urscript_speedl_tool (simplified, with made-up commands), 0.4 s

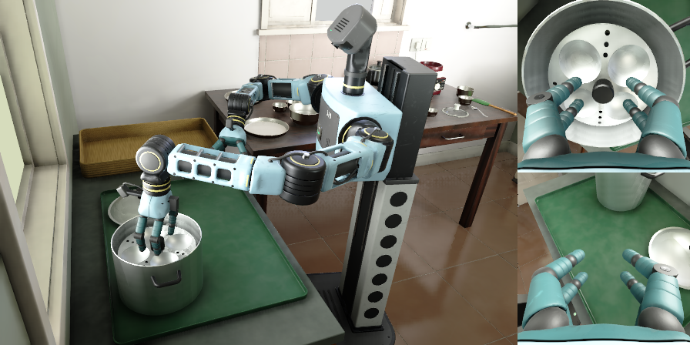R -73 615 1131, -13 67 -73, -98 0 18, 50, tips 19 -33 131, 19 33 131, -19 33 131, -19 -33 131. L -213 619 779, -7 100 0, 21 1 98, 59, tips 19 37 131, 19 -37 131, -19 -39 131, -19 38 131. Base. Camera 767, 2 49 87, 100 -4 0

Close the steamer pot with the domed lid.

right: speedl(in_tool([0.000, 0.000, 0.000, 0.00, 0.00, 0.00]), a=5)
right: rq_move(141)
right: set_thumb([0.000, 0.000, 0.000])
right: set_index([0.000, 0.000, 0.000])
right: set_middle([0.000, 0.000, 0.000])
right: set_ring([0.000, 0.000, 0.000])
left: speedl(in_tool([0.025, 0.027, -0.070, 0.00, 0.00, 0.00]), a=5)
left: rq_move(121)
left: set_thumb([0.000, 0.000, 0.000])
left: set_index([0.000, 0.000, 0.000])
left: set_middle([0.000, 0.000, 0.000])
left: set_ring([0.000, 0.000, 0.000])
set_base([0.000, 0.000, 0.000])
